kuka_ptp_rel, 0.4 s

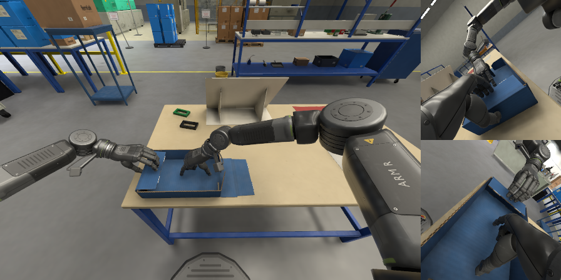R joints 101 15 -118 90 121 -31 -37, 448 65 16, 0 0 -100, -1 100 0, 72, tips 15 -12 123, 15 105 123, 6 44 74, -10 40 66, -21 39 60. L joints 69 67 -76 91 143 -64 -88, 436 244 64, 1 -41 -91, -1 91 -41, 49, tips 15 -15 124, 21 -78 125, 4 -78 125, -12 -79 122, -27 -81 110. Torso joints 239. Base. Head 0 39. Camera 123 2 531, 72 0 -70, 0 -100 0

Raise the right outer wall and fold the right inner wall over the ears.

R: PTP_REL {A1 -0.54, A2 -0.17, A3 0.02, A4 -0.29, A5 -0.40, A6 0.15, A7 0.04}
L: GRIP(47.7)
